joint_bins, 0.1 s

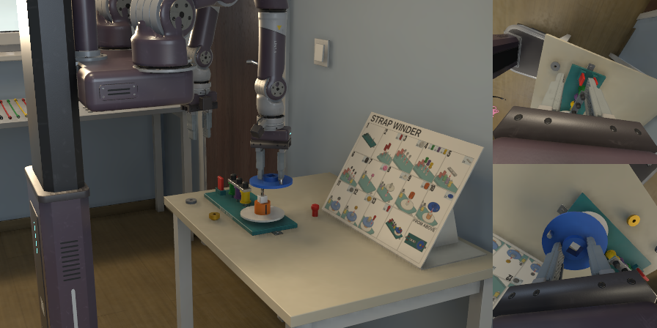R joints -23 69 0 112 22 -2 -50, 372 -58 129, 0 -1 -100, -78 62 -1, 41. L joints 15 52 17 126 1 -15 -95, 300 256 172, 0 0 -100, 98 19 0, 37. Torso joints 853. Base. Camera -356 -1497 629, 40 87 -28, 91 -42 0

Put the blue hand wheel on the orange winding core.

122 131 129 124 132 129 135 84 128 128 128 128 128 128 128 100 128 128 128 128
